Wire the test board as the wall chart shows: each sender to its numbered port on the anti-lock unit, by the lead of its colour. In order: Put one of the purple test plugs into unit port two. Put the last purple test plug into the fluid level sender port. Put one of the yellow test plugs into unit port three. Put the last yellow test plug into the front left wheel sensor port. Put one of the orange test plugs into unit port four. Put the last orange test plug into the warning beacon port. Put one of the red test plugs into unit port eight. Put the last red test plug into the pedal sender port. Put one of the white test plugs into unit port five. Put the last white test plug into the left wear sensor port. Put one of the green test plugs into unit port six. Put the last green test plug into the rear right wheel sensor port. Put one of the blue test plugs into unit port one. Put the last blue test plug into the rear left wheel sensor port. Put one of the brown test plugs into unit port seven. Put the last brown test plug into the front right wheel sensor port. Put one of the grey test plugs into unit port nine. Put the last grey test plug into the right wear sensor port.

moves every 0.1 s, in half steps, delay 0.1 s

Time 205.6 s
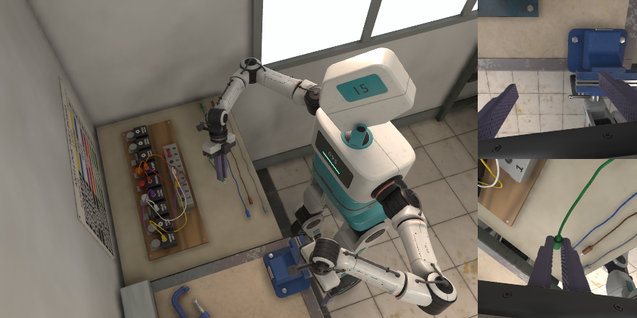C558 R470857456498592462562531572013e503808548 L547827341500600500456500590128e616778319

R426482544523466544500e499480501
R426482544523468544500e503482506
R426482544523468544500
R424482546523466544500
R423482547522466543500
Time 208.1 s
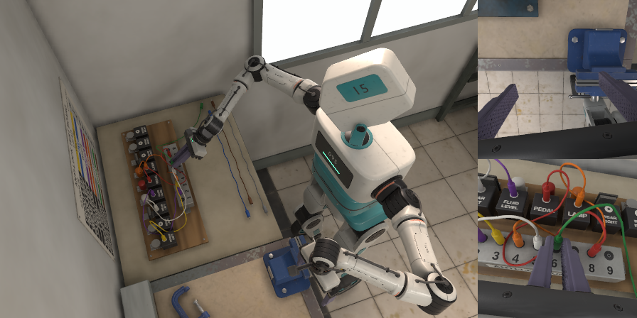C558 R420876481432570478470500595013e510813555 L547827341500600500456500590128e616778319

R503528500501498496500
R504536501502498493500
R507538502503500492500
R508544503
R508536503503500492500
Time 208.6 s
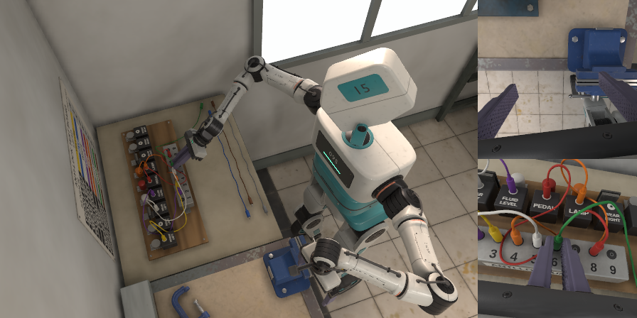C558 R420879481432570478469500595013e510813555 L547827341500600500456500590128e616778319

R508534503
R504516501502500493500
R503498500500500497500
R503494500499500499500
hold
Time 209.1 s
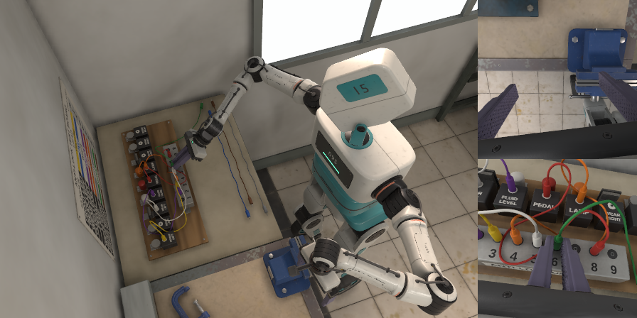C558 R420879481432570478469500595013e510813555 L547827341500600500455500590128e616778319

hold
hold
R500498500
hold
hold
hold
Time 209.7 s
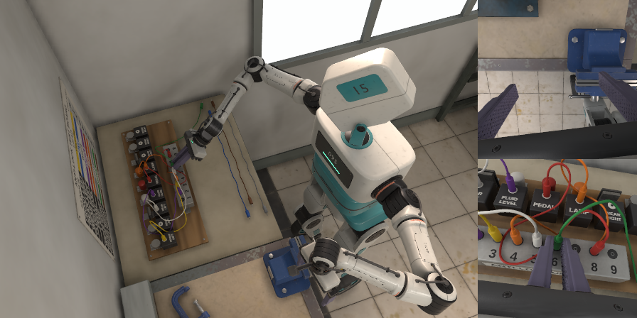C558 R420879481432570478469501595013e510813555 L547827341500600500456500590128e616778319

R501498501500500500510
R501498501500500500508
hold
hold
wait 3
R507480502
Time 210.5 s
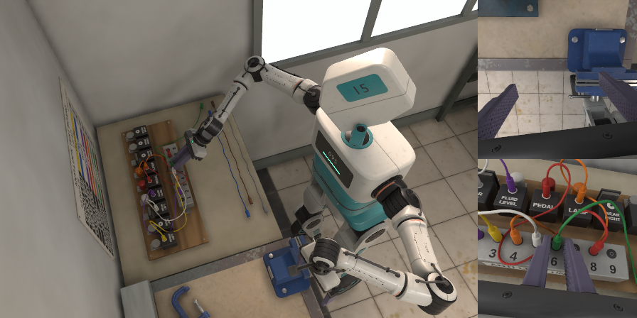C558 R421879482432570478469500595021e510813555 L547827341500600500456500590128e616778319

R518454505
R527426510506496494500
R534408515514490489500
R538412536523482481500
R539428560530476474500
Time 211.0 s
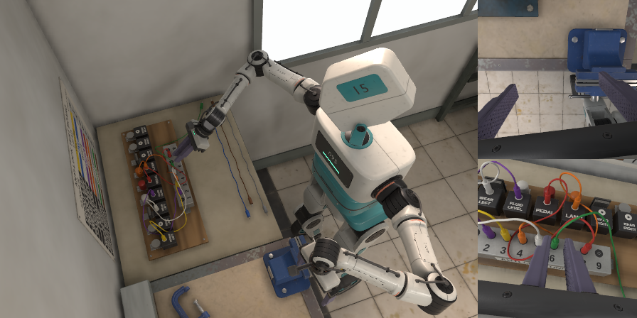C558 R427861485437575480464495593021e514806560 L547827341500600500456500590128e616778319

R534458581536472471500
R528488595539470468500
R522508601540470467500
R518516599540470467500
R517520598540470467500
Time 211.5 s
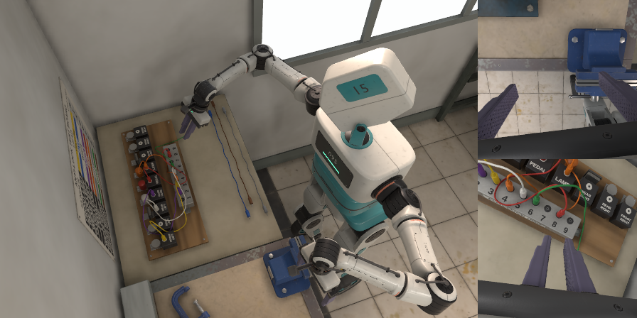C558 R435855508465593495437480575021e514803560 L547827341500600500456500590128e616778319

R518520596540470467500
R518520596542470468500
R517520598542470468500
R518520599542470468500
R518520599542470468500e486496488
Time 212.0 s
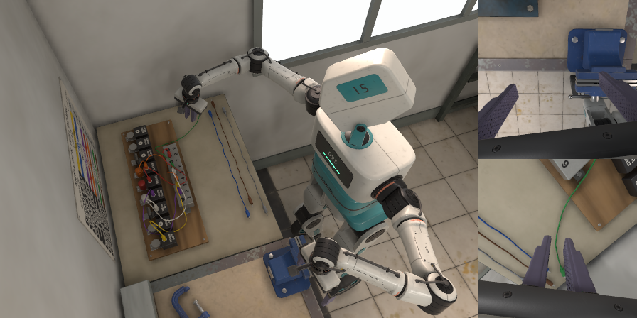C558 R440860535491597525413481546021e510804556 L547827341500600500456500590128e616778319

R518530599542470468500e489500489
R515540596539472471500
R514554578534474475500
R510564557527478479500
R505562537520486486500
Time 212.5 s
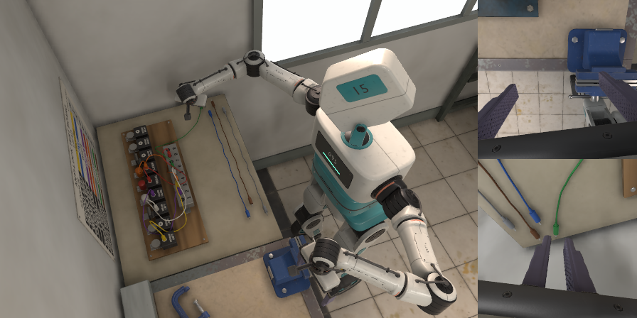C558 R444871559505583556401496516021e507807553 L547827341500600500456500590128e616778319

R502552523513492493500
R501532510506496497500
hold
hold
hold
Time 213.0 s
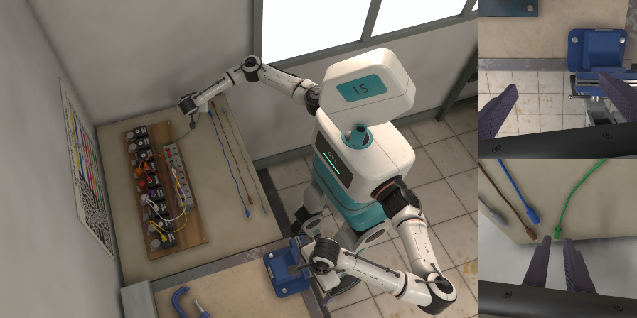C558 R445880563507578563401500510021e506809552 L547827341500600500456500590128e616778319

hold
hold
R501512518
R504526535
R505534543500498500500
R505534540
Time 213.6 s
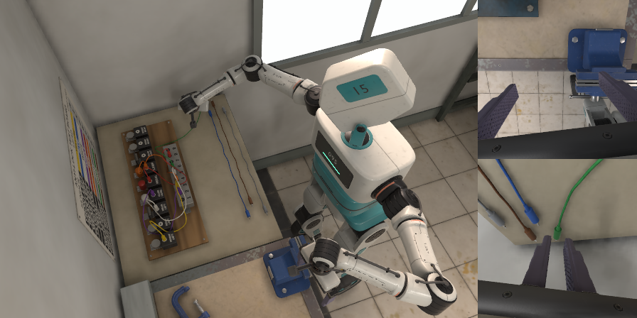C558 R445884568507578563401500510021e508810553 L547827341500600500456500590128e616778319

R504532527
R501528516
R500524506
R501518501
R500510500
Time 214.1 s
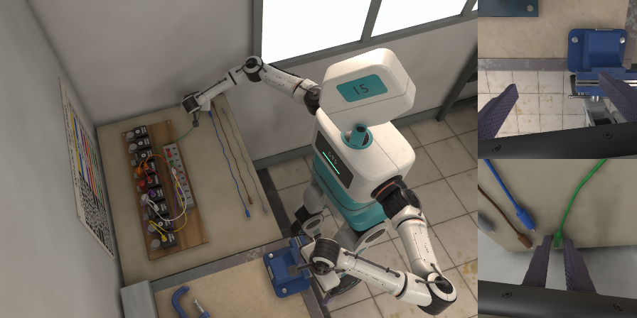C558 R446892573506578562400500510021e508812553 L547827341500600500456500590128e616778319

hold
hold
R500502500500500500479
hold
hold
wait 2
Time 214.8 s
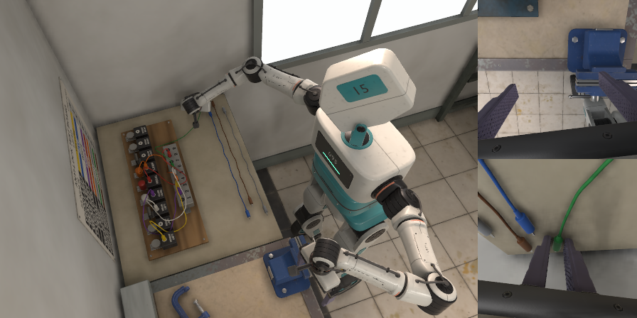C558 R446892573506578563400500510013e508812553 L547827341500600500456500590128e616778319

hold
R499498501
R500474497
R499444493496502501500
R499416487486508508500
R496400482474514517500
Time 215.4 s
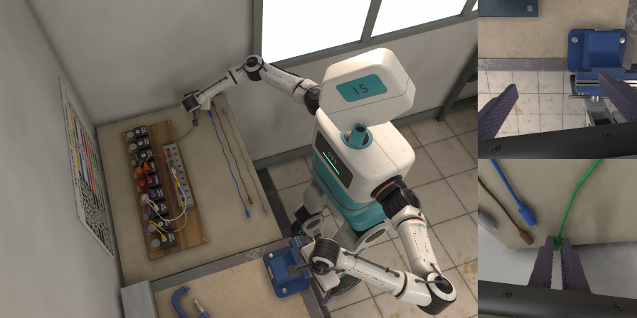C558 R446884572506580560401499511012e511808557 L547827341500600500456500590128e616778319

R482398473467518521500
R465406458464520523500
R443428444463522525500
R427452434459522526500e475488480
R418470429457522528500e474490476
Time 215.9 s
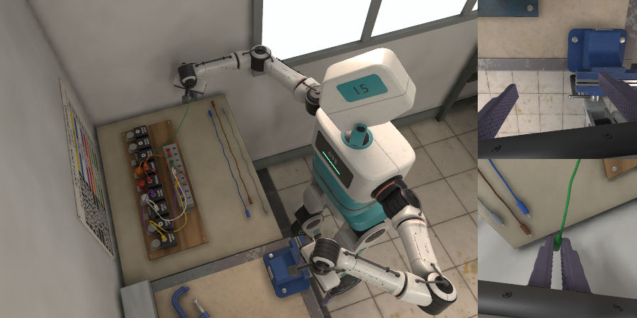C558 R436860561495595531406485532012e511803558 L547827341500600500456500590128e616778319

R415476429457524530500e479494478
R418480429457524530500e482500481
R418480429456524529500e486500486
R416482431456524529500
R415480429457524530500
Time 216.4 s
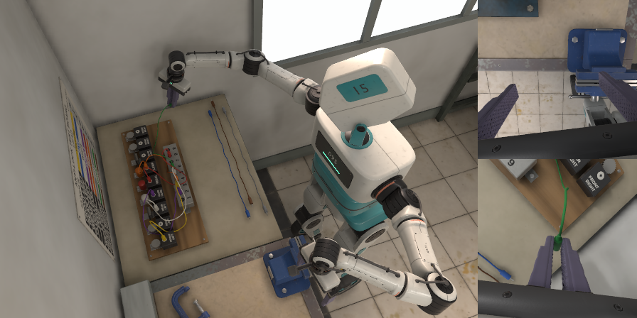C558 R413854541472596494422481559012e505802551 L547827341500600500456500590128e616778319

R415480427457522530500
R413482425457522530500
R411492425459524529500
R413506428460522528500
R433546442464520526500
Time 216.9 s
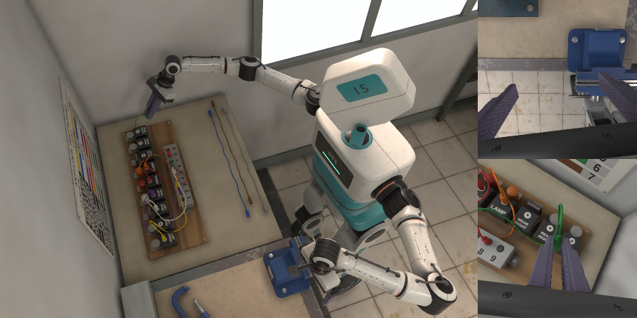C558 R390850521445577468441492580012e501808545 L547827341500600500456500590128e616778319

R457584461469518522500
R480590483481510515500
R494580497
R501562501500500500500e497520489
R503546500
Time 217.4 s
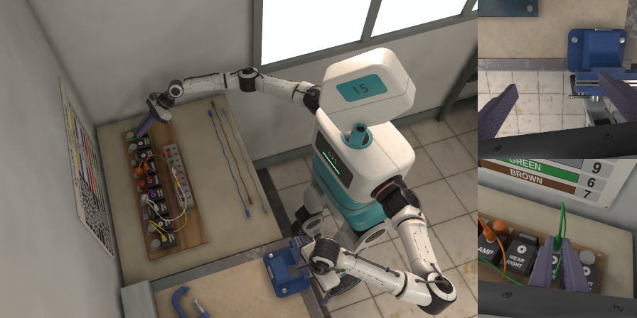C558 R382869514432562461450500587012e502819543 L547827341500600500456500590128e616778319

R500524500
R500510500
hold
hold
R500504500
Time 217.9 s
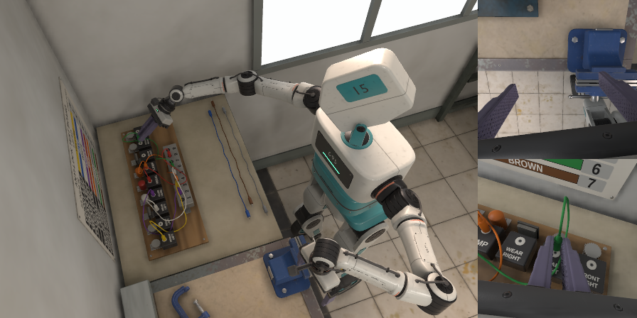C558 R382873514432562461450500587012e502820543 L547827341500600500456500590128e616778319

R500506500
R501510499
R501514499
R500518500
R501522499500500500500
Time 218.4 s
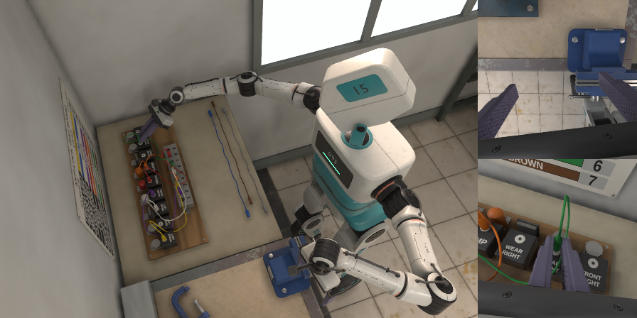C558 R382875514432562461451500587012e502822542 L547827341500600500456500590128e616778319

R503530500503500497500
R504538499503500494500
R506544500504500493500
R507550499507498490500
R508542500
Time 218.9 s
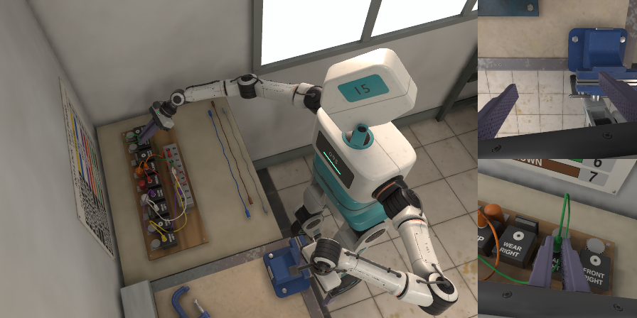C558 R381878514430561462451500587012e501824540 L547827341500600500456500590128e616778319

R508538500504498490500
R506520500503498494500
R503500500501498496500
R503496500500498497500
hold
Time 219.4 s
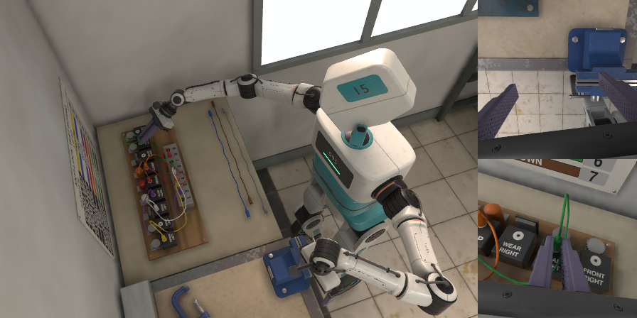C558 R381878514432562461451500587012e502823541 L547827341500600500455500590128e616778319

hold
hold
R500498500500500500500
hold
hold
hold
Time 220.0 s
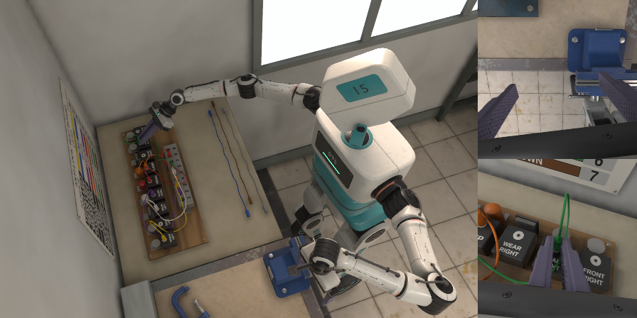C558 R381878514432562461451500587012e502823541 L547827341500600500456500590128e616778319

R500498500500500500510
R500498500500500500509
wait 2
R501498501
R510480504
R518454510
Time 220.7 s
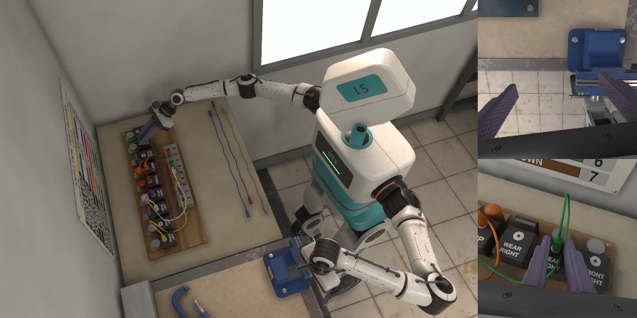C558 R382878514432562461451500587021e503822543 L547827341500600500456500590128e616778319

R529426516497504494500
R541406513493510487500
R559410498490516479500
R581428477486522469500
R594460456485526462500
